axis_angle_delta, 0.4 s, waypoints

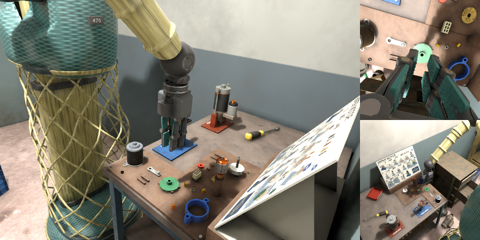R 637 -48 154, -1 0 -100, 100 -3 -1, 19. Base. Camera 1003 -466 490, -57 69 -43, 75 66 6

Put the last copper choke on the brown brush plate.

position: 7.9 -7.8 -4.6; rotation: 0.00 -0.02 1.00 29.4
base: 0.0 0.0 0.0
